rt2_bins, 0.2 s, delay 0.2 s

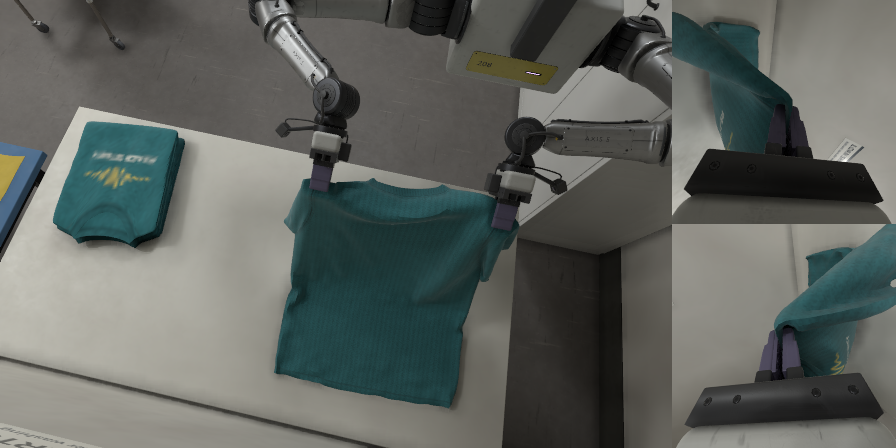R 535 -389 349, 87 0 -50, -50 0 -87, 3. L 534 -11 349, 87 1 -50, 50 0 87, 3. Base. Camera 893 -305 1138, -34 -4 -94, -21 98 3

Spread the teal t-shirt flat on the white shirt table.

0 128 128 128 128 128 128 255 128 128 128 128 128 128 255 128 128 128
